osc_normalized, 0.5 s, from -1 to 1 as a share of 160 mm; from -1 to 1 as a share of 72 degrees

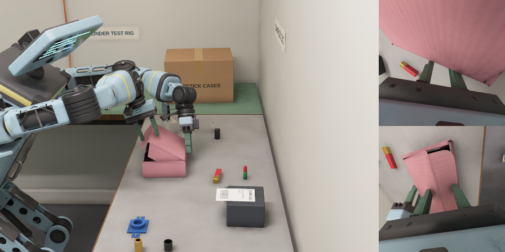R 543 -18 127, 30 2 -95, -95 -3 -30, 47. L 681 28 47, 9 -42 -90, 1 91 -42, 35. Base. Camera 794 -1712 818, -6 93 -36, 100 5 -2

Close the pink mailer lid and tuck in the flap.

[0.010, -0.001, -0.064, 0.005, -0.212, 0.002, 0.31, 0.000, 0.000, 0.000, 0.000, 0.000, 0.000, 0.37, 0.000, 0.000, 0.000]
